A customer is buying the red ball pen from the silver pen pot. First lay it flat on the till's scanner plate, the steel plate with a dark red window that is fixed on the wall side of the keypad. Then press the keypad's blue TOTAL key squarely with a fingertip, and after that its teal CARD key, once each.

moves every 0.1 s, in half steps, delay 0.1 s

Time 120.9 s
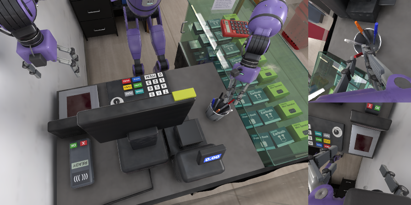C565 R411631340500600500403500476128e372598410 L594669335490585448431531565025e628597444

hold
hold
hold
hold
hold
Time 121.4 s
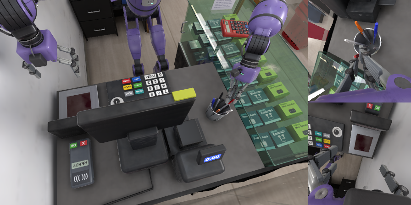C565 R411631340500600500403500476128e372598409 L594669335490585448431531565004e628597444

hold
hold
hold
L500500500500500500509
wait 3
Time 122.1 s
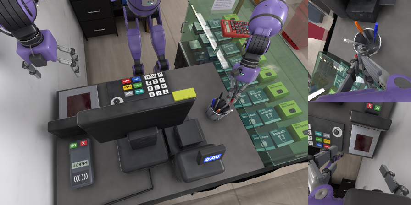C565 R411631340500600500403500476128e372598409 L594669335490585448431531565008e628597444

hold
hold
L500500500500500500493
hold
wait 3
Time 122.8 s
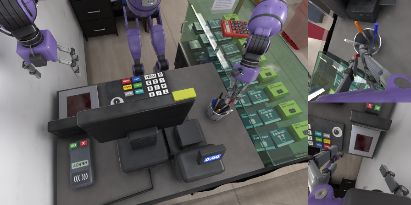C565 R411631340500600500403500476128e372598410 L594669335490585448431531565008e628597444

hold
hold
hold
L501476501
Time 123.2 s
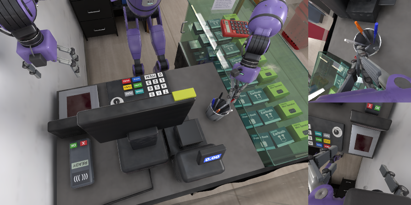C565 R411631340500600500403500476128e372598410 L594669335490585448431531565000e628597444

L501452501
L503438503e498474510
L503434503
L501422504
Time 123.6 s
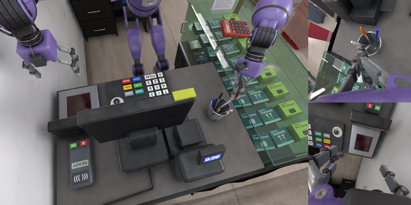C565 R411631340500600500403500476128e372598409 L594656335490585448431532565000e628592447

L502412509
L502406509
L501412510
L500432508
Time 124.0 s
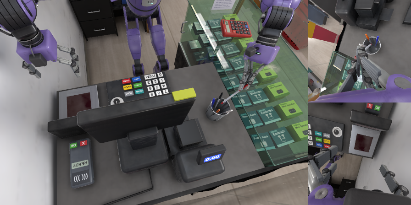C565 R411631340500600500403500476128e372598409 L595636338490585448431532565000e628588450

L500452506
L500476503
L500494500
hold
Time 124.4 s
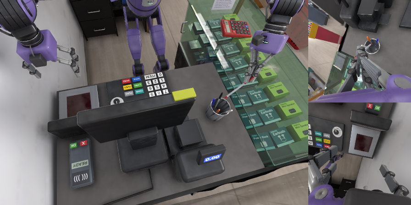C565 R411631340500600500403500476128e372598409 L595630338490585448431531565000e627586450

hold
L476506500503496503500e495492491
L448512502505492509500
L425516501508488512500
L409522501511484515500
